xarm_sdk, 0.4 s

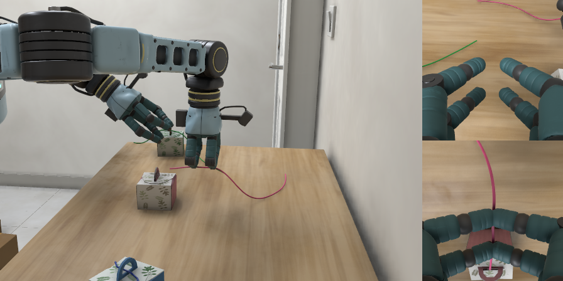R 505 -275 921, 0 0 -100, -39 -92 0, 0, tips 19 -4 107, 19 5 107, -19 5 107, -19 -5 107. L 458 -94 963, 74 -27 -62, -34 -94 0, 14, tips 19 15 131, 19 -15 131, -19 -15 131, -19 15 131. Base. Camera 267 -1122 1237, 28 92 -27, 96 -28 1
right.set_servo_cartesian([505.3, -275.1, 921.0, 179.9, 0.2, -22.9])
right.set_gripper_position(0)
right.move_thumb(18.6, -4.1, 107.1)
right.move_index(18.6, 5.3, 107.4)
right.move_middle(-18.6, 4.9, 107.4)
right.move_ring(-18.6, -4.6, 107.4)
left.set_servo_cartesian([458.1, -94.0, 963.3, -180.0, -51.9, -19.9])
left.set_gripper_position(103)
left.move_thumb(18.7, 14.8, 130.9)
left.move_index(18.6, -15.0, 131.2)
left.move_middle(-18.6, -15.5, 130.9)
left.move_ring(-18.6, 15.1, 131.0)
base.move(0.0, 0.0, 0.0)

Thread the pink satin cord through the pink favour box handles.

right.set_servo_cartesian([529.5, -240.2, 921.3, 180.0, 0.0, -18.0])
right.set_gripper_position(4)
right.move_thumb(18.7, 8.1, 96.2)
right.move_index(18.6, -14.0, 87.8)
right.move_middle(-18.6, -13.5, 87.9)
right.move_ring(-18.6, 14.4, 87.9)
left.set_servo_cartesian([457.6, -94.1, 963.5, -180.0, -51.9, -19.9])
left.set_gripper_position(104)
left.move_thumb(18.7, 14.6, 130.9)
left.move_index(18.6, -14.5, 130.9)
left.move_middle(-18.6, -15.4, 131.0)
left.move_ring(-18.6, 15.2, 131.1)
base.move(-1.9, 8.6, -4.2)
